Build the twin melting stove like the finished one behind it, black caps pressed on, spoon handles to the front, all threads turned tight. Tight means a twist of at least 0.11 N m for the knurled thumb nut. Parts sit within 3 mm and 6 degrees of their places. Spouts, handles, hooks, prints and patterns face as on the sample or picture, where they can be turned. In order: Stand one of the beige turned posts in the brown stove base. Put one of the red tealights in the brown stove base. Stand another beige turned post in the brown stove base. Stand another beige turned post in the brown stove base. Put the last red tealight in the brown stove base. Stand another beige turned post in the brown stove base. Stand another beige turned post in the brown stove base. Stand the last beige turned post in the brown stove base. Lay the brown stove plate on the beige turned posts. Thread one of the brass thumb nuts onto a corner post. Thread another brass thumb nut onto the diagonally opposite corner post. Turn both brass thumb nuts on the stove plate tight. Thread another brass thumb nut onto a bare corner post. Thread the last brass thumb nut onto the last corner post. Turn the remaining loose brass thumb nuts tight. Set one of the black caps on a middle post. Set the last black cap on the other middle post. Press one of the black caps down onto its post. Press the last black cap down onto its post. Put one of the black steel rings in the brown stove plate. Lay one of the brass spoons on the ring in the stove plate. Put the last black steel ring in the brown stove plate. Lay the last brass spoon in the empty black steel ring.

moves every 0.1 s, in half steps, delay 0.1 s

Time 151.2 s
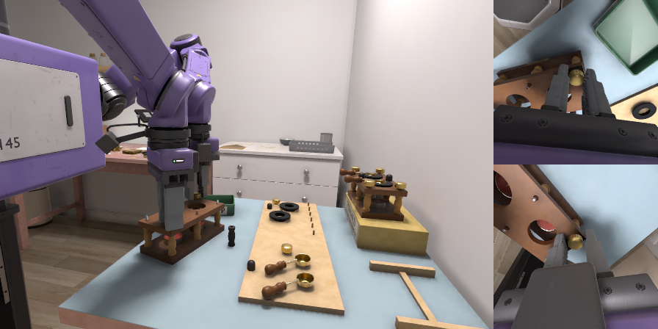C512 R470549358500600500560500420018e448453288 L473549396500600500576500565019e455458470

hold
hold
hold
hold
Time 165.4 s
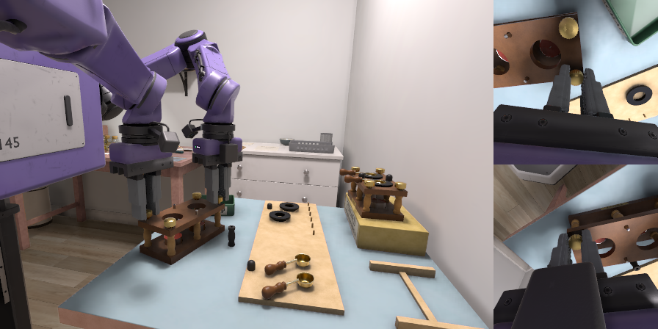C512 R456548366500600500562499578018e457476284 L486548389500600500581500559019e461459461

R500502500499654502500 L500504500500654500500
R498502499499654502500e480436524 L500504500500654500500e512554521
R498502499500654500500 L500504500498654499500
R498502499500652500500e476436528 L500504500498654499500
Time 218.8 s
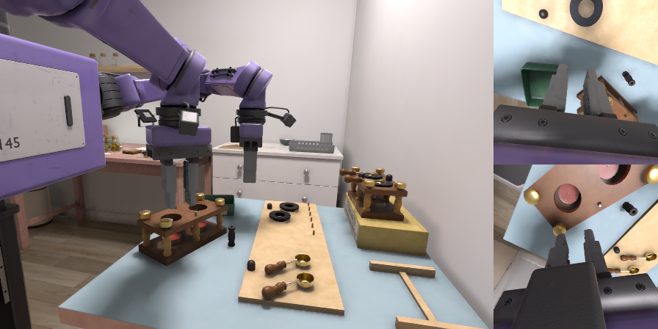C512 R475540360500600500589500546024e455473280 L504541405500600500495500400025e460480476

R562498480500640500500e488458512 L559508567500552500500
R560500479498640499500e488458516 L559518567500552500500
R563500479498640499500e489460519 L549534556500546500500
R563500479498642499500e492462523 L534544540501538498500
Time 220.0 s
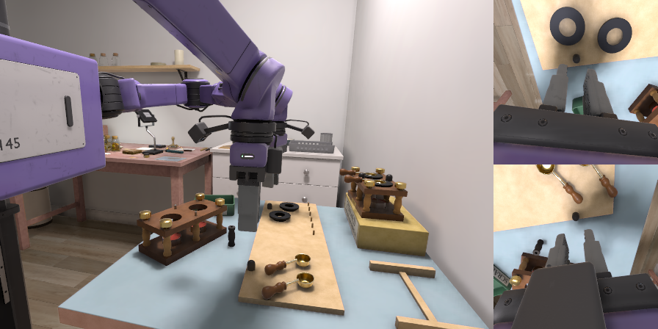C512 R503546350500600500481500402024e452458291 L517548420500600500454500411025e458487480

R503506499501514498500
hold
hold
hold
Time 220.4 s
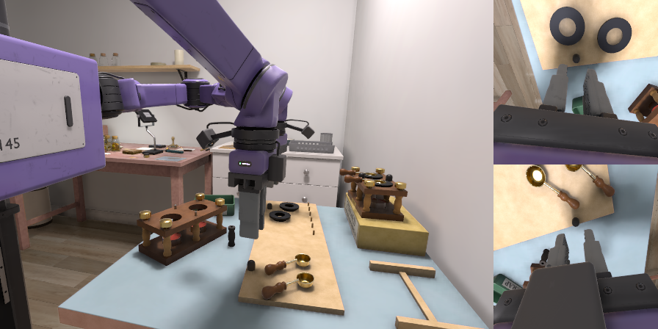C512 R504547350500600500470500404024e453458293 L517548420500600500454500411025e458487480

L501544498
L499584497
L499598497e510538493
L500580500e506534496
L500544500
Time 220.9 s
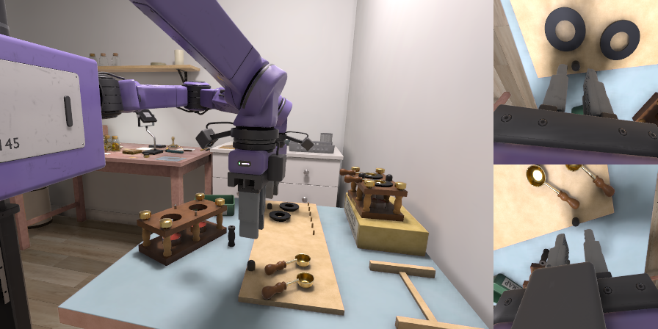C512 R504547350500600500471500404024e452458293 L517557420500600500454500411025e459490479

R498500499
hold
L500500500500500500476
L500500500
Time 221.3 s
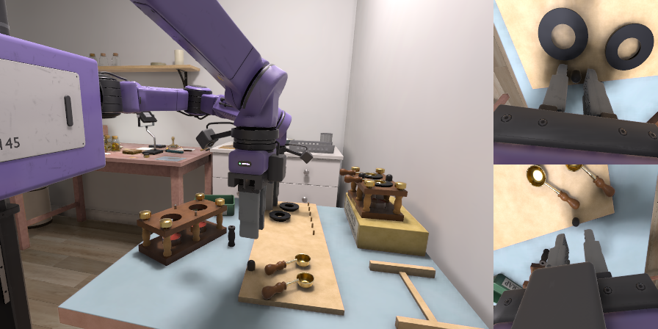C512 R504547350500600500471500404024e453458293 L517563420500600500454500411025e459493479

hold
hold
L500492500
L500458500
L497416497500498500500
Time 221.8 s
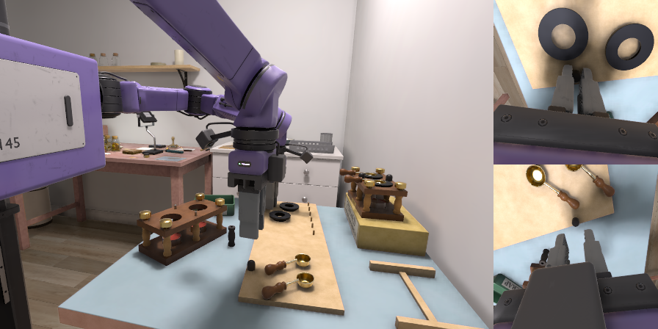C512 R504547350500600500471500404024e453458293 L517563420500600500455500411013e460493479

L485386489500490500500
L466382473500478500500
L438408453502468501500e492460503
L415442436502462501500
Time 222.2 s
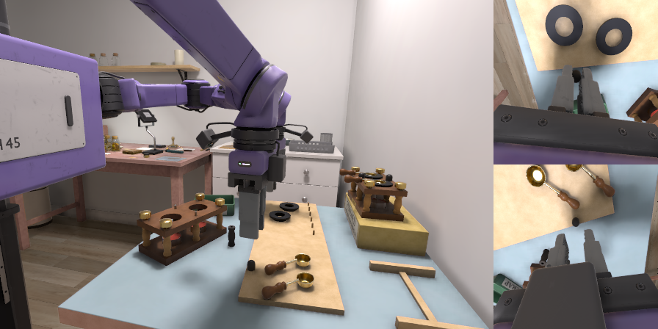C512 R504547350500600500471500404024e453458293 L515548418500600500458500409013e458487480

L398472424501458503500
L390490418499456502500
L387498416499454502500
L385500416499452502500
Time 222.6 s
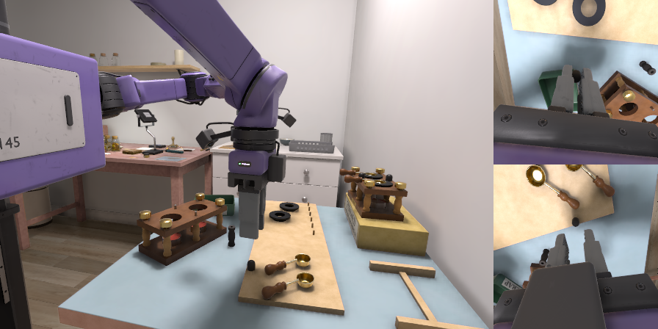C512 R504547350500600500471500404024e453458293 L504541409500600500476500403013e458482479

L385500416499452502500e521468464
L386500414499454502500e527468457
L388502417500458500500
L393502422500462500500
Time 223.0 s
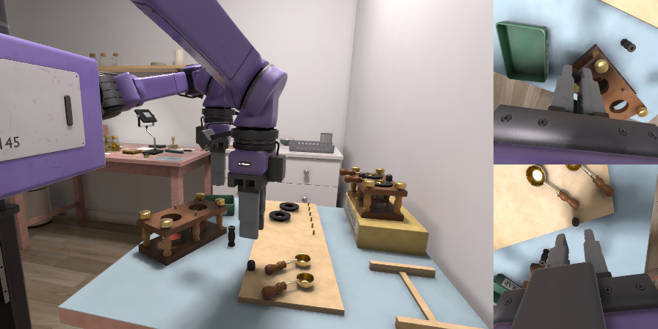C512 R504547350500600500471500404024e453458293 L484541394500600500505500400013e461477474

L410500434500470500500
L430500447499478502500
L458500467499486502500
hold
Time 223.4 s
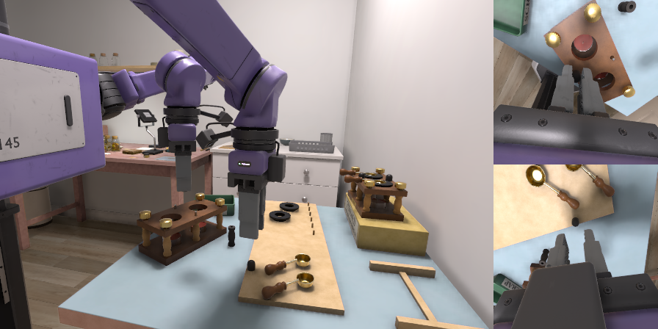C512 R504547350500600500471500404024e453458293 L468541383501600501523500403013e465470465

L492500494
hold
hold
hold
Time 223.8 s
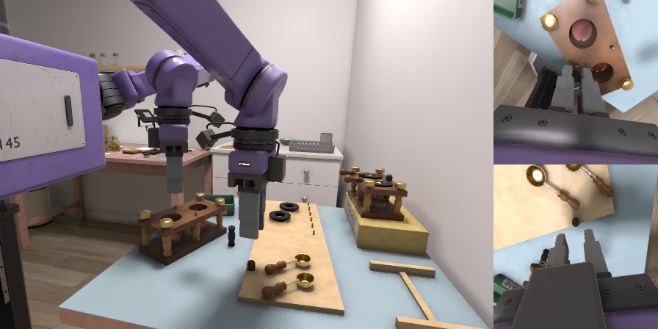C512 R504547350500600500471500404024e453458293 L466541381500600500526500403013e466469463

hold
L501518498
R500504500 L501536498
R500522500 L501542498e513526495
R500544500 L500536500
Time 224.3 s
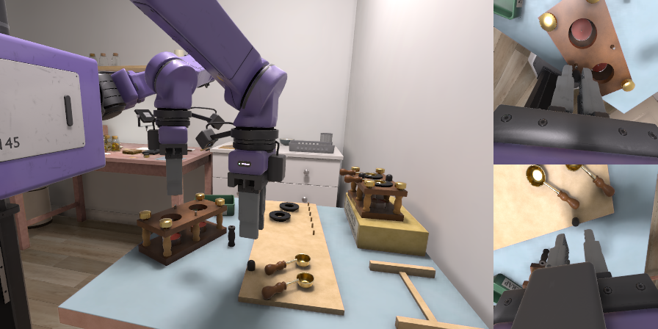C512 R504547350500600500471500404024e453458293 L466542381500600500526500403013e466470463

R498564499 L500528500
R498570499e519536507 L500526500
R498558499 L500524500
R500542500 L500524500
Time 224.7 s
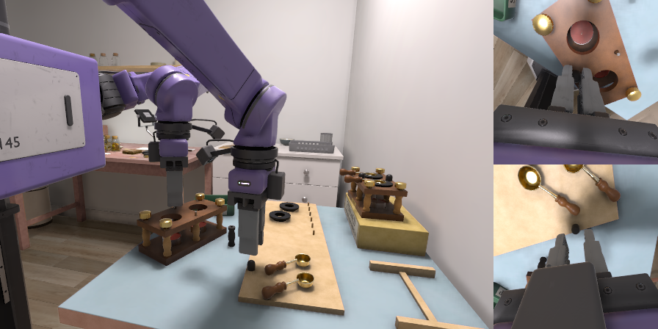C512 R504555350500600500471500404024e455461294 L466548381500600500526500403013e468473462

R500528500 L500526500
R502522501 L500532500
R503516499 L500532500
hold
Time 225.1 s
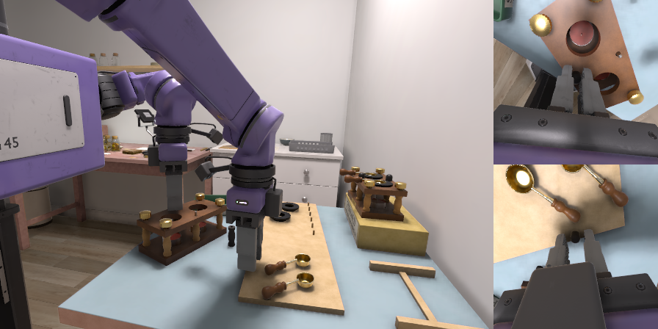C512 R503561350500600500471500404024e456465295 L466550380500600500526500403013e468474462

hold
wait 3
R504502500
R507502499
hold
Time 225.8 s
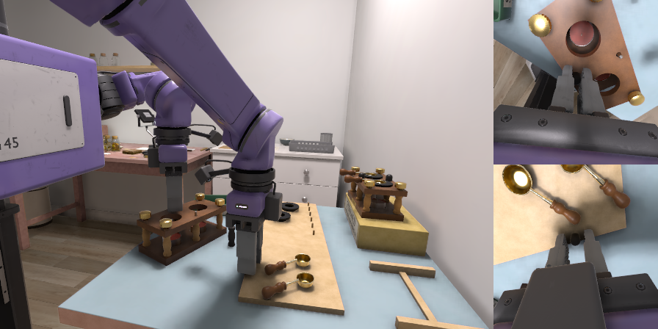C512 R503562350500600500471500404024e456465295 L466550380501600500526500403012e468474462

hold
hold
hold
L502508501
L502494501
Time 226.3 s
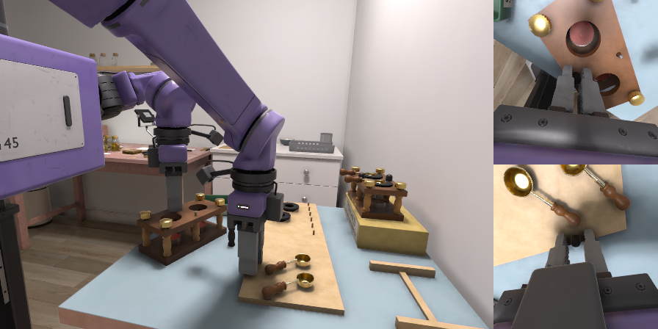C512 R504562350500600500471500404024e457465295 L466550380501600500526500403012e468474462

L502490501
hold
hold
hold
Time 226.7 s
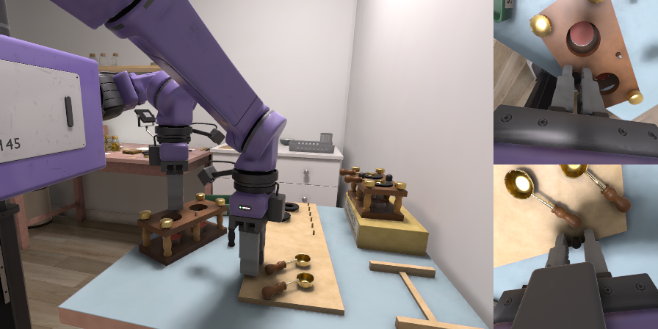C512 R504562350500600500471500404024e457466295 L466549380500600500526500403012e468473462

hold
hold
L500506500
L498512499500500500513
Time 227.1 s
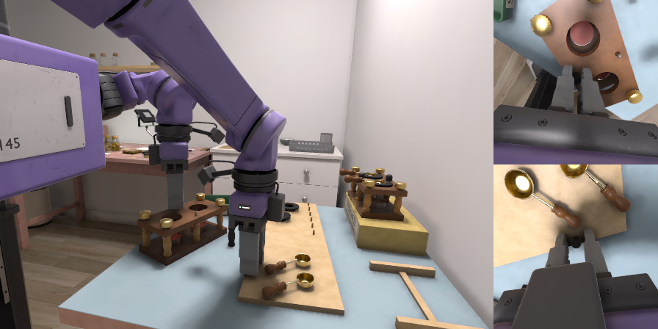C512 R504562350500600500471500404024e457465295 L466549380500600500526500403012e468473462

hold
hold
hold
L500500500
L499480502
